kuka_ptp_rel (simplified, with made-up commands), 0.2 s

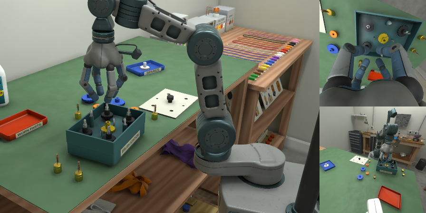R joints -20 8 5 73 0 102 -32, 541 130 1198, 1 0 -100, 71 71 0, 33, tips 0 -26 157, 26 0 157, 0 26 158, -26 0 157. Torso joints 594. Base. Camera 151 1064 1653, 21 -87 -44, -97 -26 5

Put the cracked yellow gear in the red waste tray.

PTP_REL {A1 -4.87, A2 1.03, A3 -3.90, A4 7.37, A5 -1.58, A6 -3.67, A7 10.98}
